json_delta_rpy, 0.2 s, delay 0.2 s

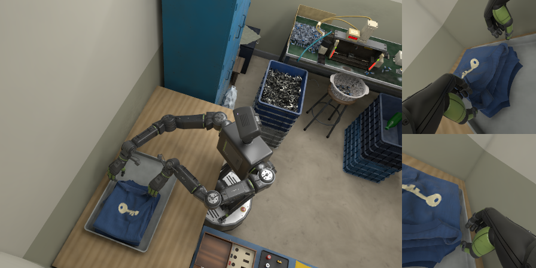R 709 -287 921, 10 10 -99, 97 19 12, 32, tips 15 24 124, 21 70 125, 4 71 125, -12 71 121, -28 73 109. L 558 -104 924, 10 11 -99, -99 -10 -11, 32, tips 15 -24 124, 21 -70 125, 4 -70 125, -13 -71 122, -27 -73 109. Base. Camera 770 457 2490, -35 -41 -84, -84 54 9

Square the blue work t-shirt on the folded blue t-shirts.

{"right": {"position": {"x": -0.3, "y": 0.2, "z": 1.5}, "rotation": {"roll": -0.3, "pitch": 0.3, "yaw": 0.0}, "grip": 0.34}, "left": {"position": {"x": 0.0, "y": -0.4, "z": 1.6}, "rotation": {"roll": -0.2, "pitch": 0.3, "yaw": -0.1}}}
